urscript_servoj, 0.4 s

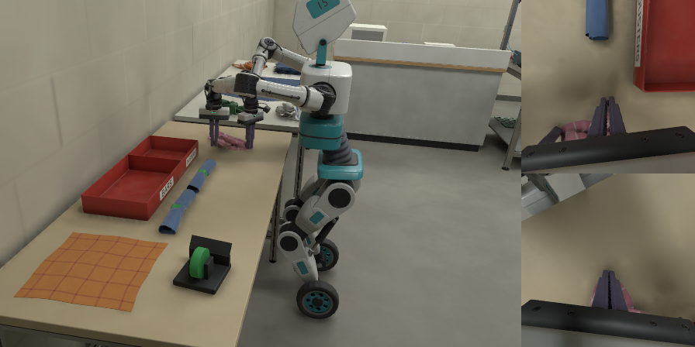R joints 113 -1 -120 101 110 -58 122, 360 39 18, 0 0 -100, 53 85 0, 2. L joints 105 27 -113 88 104 -75 -26, 505 137 51, 0 0 -100, 99 13 0, 6. Torso joints 294. Base. Camera 43 1951 770, 12 -90 -42, -99 -16 5
servoj([1.9676, -0.0112, -2.0867, 1.7623, 1.9207, -1.0193, 2.1212]) # right
rq_move(250) # right
servoj([1.8356, 0.4750, -1.9773, 1.5358, 1.8238, -1.3052, -0.4625]) # left
rq_move(243) # left
set_torso([0.294])
set_base([0.000, 0.000, 0.0000])

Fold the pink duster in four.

servoj([2.0551, 0.1006, -2.0159, 1.8922, 1.9527, -1.0807, 2.0011]) # right
rq_move(255) # right
servoj([1.9004, 0.4956, -1.9412, 1.5938, 1.8583, -1.3630, -0.3786]) # left
rq_move(247) # left
